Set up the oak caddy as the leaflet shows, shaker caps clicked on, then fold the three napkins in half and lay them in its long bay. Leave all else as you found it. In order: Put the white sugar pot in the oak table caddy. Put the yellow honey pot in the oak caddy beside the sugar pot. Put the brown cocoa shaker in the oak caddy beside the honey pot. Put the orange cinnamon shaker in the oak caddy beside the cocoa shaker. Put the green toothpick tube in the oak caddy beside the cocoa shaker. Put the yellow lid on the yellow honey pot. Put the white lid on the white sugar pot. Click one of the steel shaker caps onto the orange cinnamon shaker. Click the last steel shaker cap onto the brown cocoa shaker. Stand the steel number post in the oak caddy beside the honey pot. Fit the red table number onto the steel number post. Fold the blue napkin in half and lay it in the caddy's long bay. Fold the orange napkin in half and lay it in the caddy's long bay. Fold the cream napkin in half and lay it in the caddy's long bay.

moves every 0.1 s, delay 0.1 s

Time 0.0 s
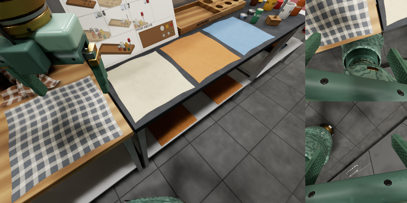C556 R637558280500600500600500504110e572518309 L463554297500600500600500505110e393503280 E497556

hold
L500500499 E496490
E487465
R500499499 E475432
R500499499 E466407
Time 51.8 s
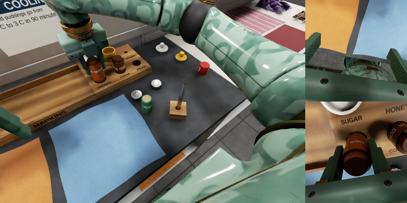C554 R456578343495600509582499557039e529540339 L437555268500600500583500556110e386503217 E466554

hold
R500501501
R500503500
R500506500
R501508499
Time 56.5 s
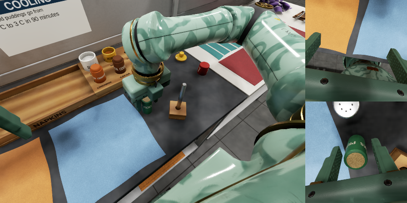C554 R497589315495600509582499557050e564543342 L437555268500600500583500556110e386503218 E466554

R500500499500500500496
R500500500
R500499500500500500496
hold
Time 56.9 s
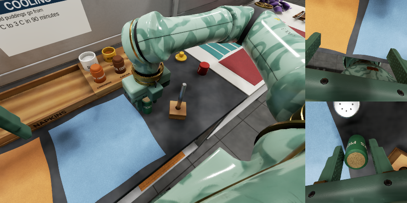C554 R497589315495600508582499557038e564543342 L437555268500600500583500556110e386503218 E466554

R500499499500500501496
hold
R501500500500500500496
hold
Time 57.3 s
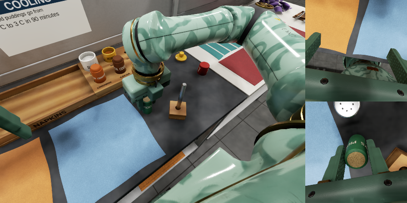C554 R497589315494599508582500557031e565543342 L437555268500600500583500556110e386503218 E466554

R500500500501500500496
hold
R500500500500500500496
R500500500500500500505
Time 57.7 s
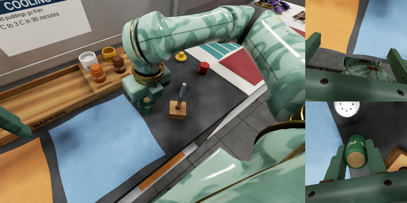C554 R497589315494599509582500557031e564543342 L437555268500600500583500556110e386503218 E466554

hold
hold
R500490501
R499479504
R496472512
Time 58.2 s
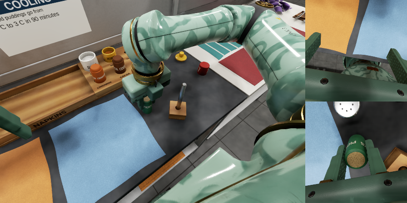C554 R497586315494599509582500557031e564540342 L437555268500600500583500556110e386503217 E466554

R493470522
R493475530
R494481534
R497489538e504503500
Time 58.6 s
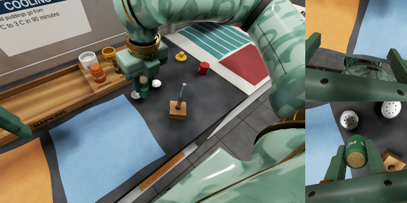C554 R495576324494599509582500557031e565534342 L437555268500600500583500556110e386503218 E466554

R499495542500500500500
R500499543
R500499543
R497500541
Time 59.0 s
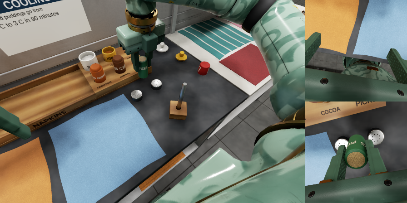C554 R494572343495600508582500557031e567536342 L437555268500600500583500556110e386503217 E466554

R492502540
R485506536
R481510530e478513501
R485513519
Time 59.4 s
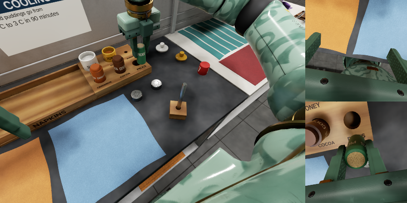C554 R491573358495600508582500557031e563538343 L437555268500600500583500556110e386503217 E466554

R492513509
R497509503
hold
hold
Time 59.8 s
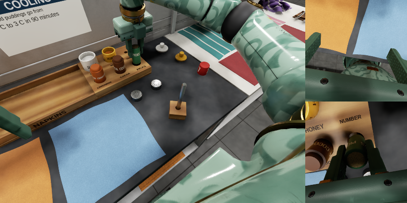C554 R487579364495600508582499557031e557543343 L437555268500600500583500556110e386503217 E466554

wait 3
R500500499
R500502499
R500505499
R500508499
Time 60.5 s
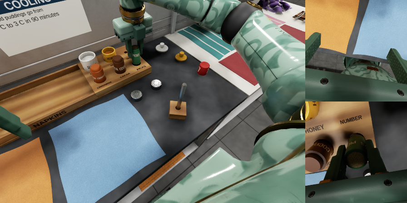C554 R487579364495600509582499557031e557543343 L437555268500600500583500556110e386503218 E466554

hold
hold
R500499499
hold
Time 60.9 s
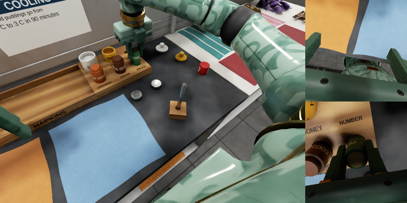C554 R487581364495600509582499557031e558544343 L437555268500600500583500556110e386503217 E466554

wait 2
R500503499
R500507500
R501510500
R501509500
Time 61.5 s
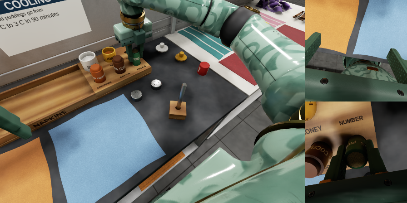C554 R487583364495600508582499557031e558545343 L437555268500600500583500556110e386503218 E466554

R500505499
R500501499
hold
hold
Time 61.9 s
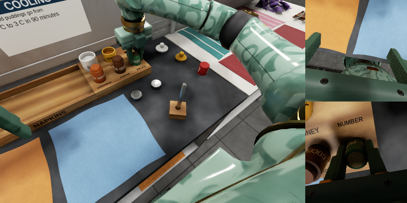C554 R487585364495599509582499557031e558547342 L437555268500600500583500556110e386503218 E466554

R500500500500500500513
hold
hold
hold
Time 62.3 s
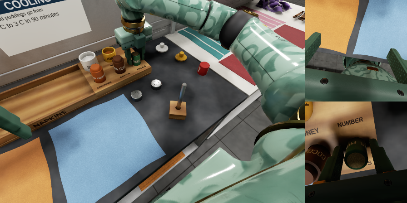C554 R487585364495600509582499557044e558547342 L437555268500600500583500556110e386503217 E466554

hold
R501487499
R502475500
R510470504
R521474509
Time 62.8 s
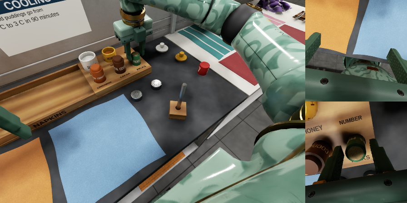C554 R488577365495599509582499557044e559542343 L437555268500600500583500556110e386503218 E466554

R532484513
R539495515e531503496
R544504516
R544509516500500500497
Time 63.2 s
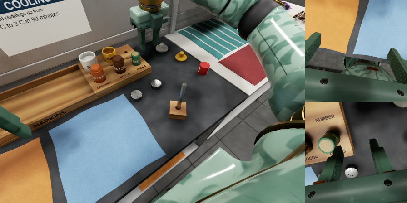C554 R504574371495600509582499557044e571541341 L437555268500600500583500556110e386503217 E466554

R543509515
R543510515500500500497
R544511515
R541513514
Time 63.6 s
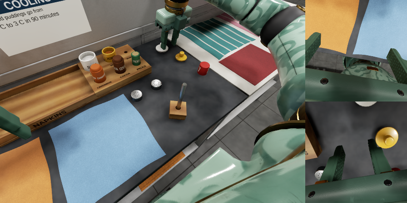C554 R521578376495599508582500557039e582543338 L437555268500600500583500556110e386503217 E466554

R533522512
R524531510
R513529506
R504520501
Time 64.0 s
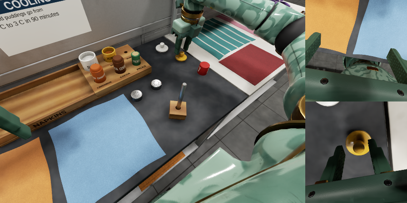C554 R534590381495600508582500557039e592547332 L437555268500600500583500556110e386503217 E466554

R501510499
R500503499
hold
hold
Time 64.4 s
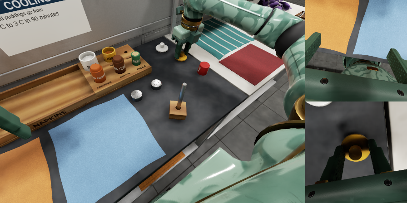C554 R534593381495600508582499557039e593548332 L437555268500600500583500556110e386503217 E466554

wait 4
R500499499500500500496
R499499499
R499499499500500500496
R500500499
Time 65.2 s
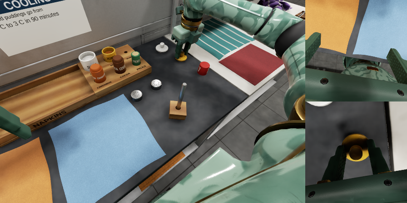C554 R533593381495600508582499557031e592548332 L437555268500600500583500556110e386503217 E466554

R500500499500500500496
hold
R500499500500500500496
hold
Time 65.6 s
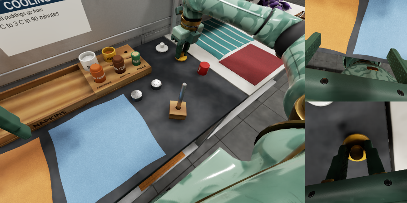C554 R533593381495600508582499557023e592548332 L437555268500600500583500556110e386503217 E466554

R501499500501500500496
hold
R500500499500500500496
R500500499
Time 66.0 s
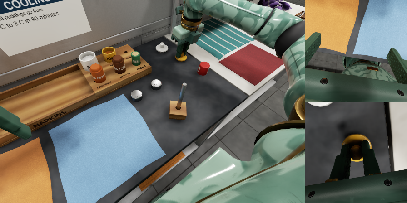C554 R534593381495599509582499557019e593548332 L437555268500600500583500556110e386503217 E466554

R500500499500500500496
R500500499500500500505
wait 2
R498489500
R494478500
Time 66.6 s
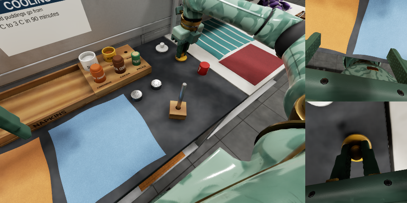C554 R533593381495599509582499557018e593548332 L437555268500600500583500556110e386503217 E466554

R483471500
R472469500
R466469501
R465470501
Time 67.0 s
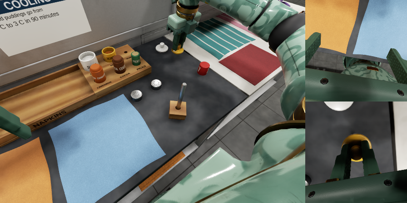C554 R527582381495600509582499557018e586545336 L437555268500600500583500556110e386503217 E466554

R463476499
R460482499
R456489498
R455494498
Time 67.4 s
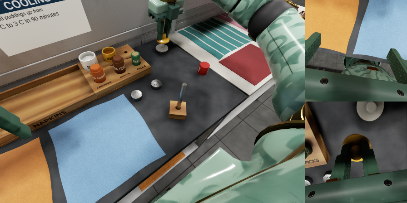C554 R510572382495600509582499557018e571540341 L437555268500600500583500556110e386503217 E466554

R454495498
R454496498500500500500
R454495497e455498498
R455496496
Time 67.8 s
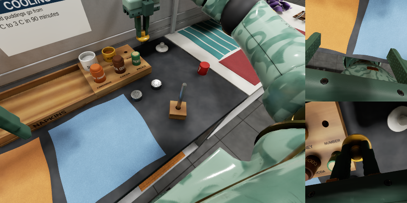C554 R488569381496600508582499557018e548537343 L437555268500600500583500556110e386503217 E466554

R457498492
R458501486
R461504481
R465507479
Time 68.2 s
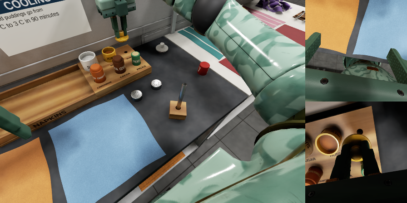C554 R470569377496600508582499557018e532536340 L437555268500600500583500556110e386503217 E466554

R476510484
R488512491
R497508497
R499502499
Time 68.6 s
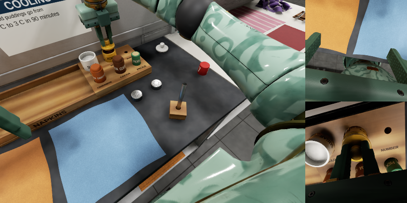C554 R461573372496600509582499557018e527538338 L437555268500600500583500556110e386503217 E466554

hold
hold
R501501499
R501504499
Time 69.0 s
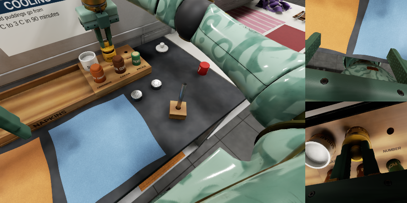C554 R460574372495600509582499557018e527538338 L437555268500600500583500556110e386503217 E466554

R501506499
R501506500
R500504500
R500503500
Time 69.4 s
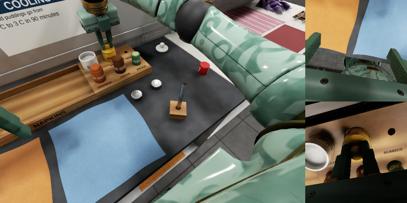C554 R461576372496600509582499557018e527539338 L437555268500600500583500556110e386503217 E466554

hold
hold
hold
R500501499499500500519
R500500499
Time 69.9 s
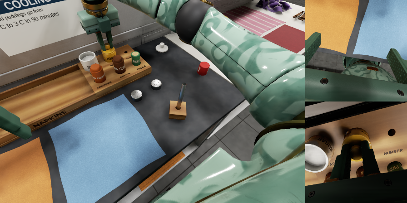C554 R460576372495599509582498557018e527539338 L437555268500600500583500556110e386503218 E466554

hold
hold
hold
R502488500
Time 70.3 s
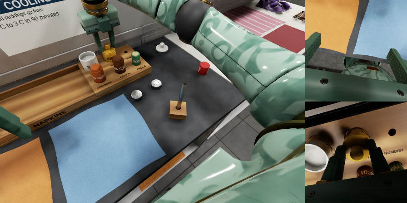C554 R460576372496600509582499557037e527539338 L437555268500600500583500556110e386503217 E466554

R505479502
R516480508
R528487515500500500503
R536495520
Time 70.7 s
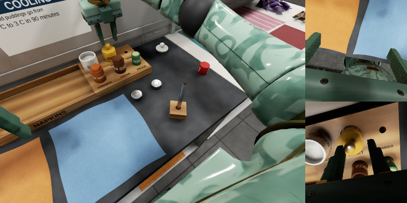C554 R465570374495600509582499557038e529536339 L437555268500600500583500556110e386503218 E466554

R538502520
R539507519
R540509519
R539510519
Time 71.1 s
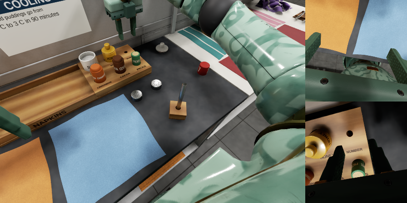C554 R481571382495600508582499557040e542537342 L437555268500600500583500556110e386503217 E466554

R539511519500500500500
R539511519
R540511519e526512499
R538513518
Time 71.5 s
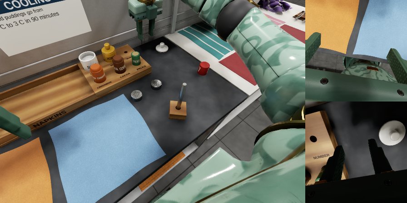C554 R501577392495600508582499557040e557542343 L437555268500600500583500556110e386503217 E466554

R535517517501500500500
R528524514
R521531511
R511528506
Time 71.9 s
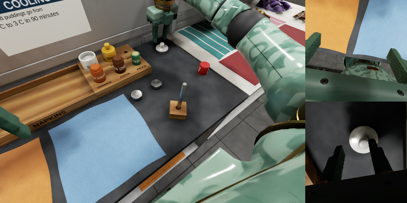C554 R513587398495600509582499557040e564548342 L437555268500600500583500556110e386503217 E466554

R504520502
R501510499
hold
hold
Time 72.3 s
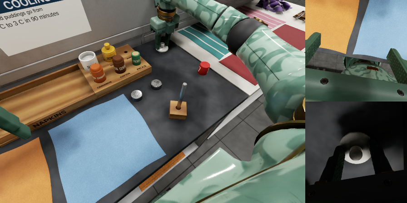C554 R514592398495599509582499557040e565551341 L437555268500600500583500556110e386503217 E466554

hold
R500500500500500500496
hold
R499500499500500500496
hold
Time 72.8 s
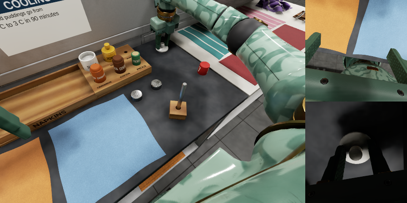C554 R514592398495599509582499557032e565551341 L437555268500600500583500556110e386503217 E466554

R500500499500500500496
hold
R500499500500500501496
hold
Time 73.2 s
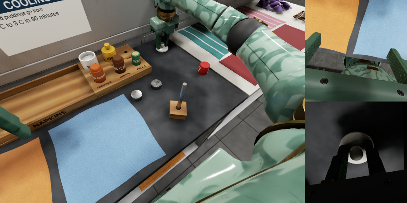C554 R514592398495599509582499557024e565551341 L437555268500600500583500556110e386503217 E466554

R500500500500500500496
R501500499
R501500499500500500496
hold
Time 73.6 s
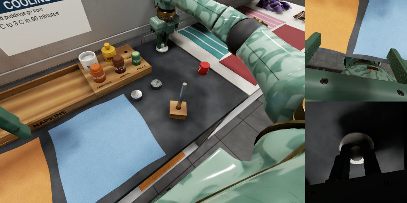C554 R514592398495599509582499557020e565551341 L437555268500600500583500556110e386503217 E466554

R500500500500500500496
hold
R500500500500500500496
R500500500500500500505
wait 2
R499489499
R496477497
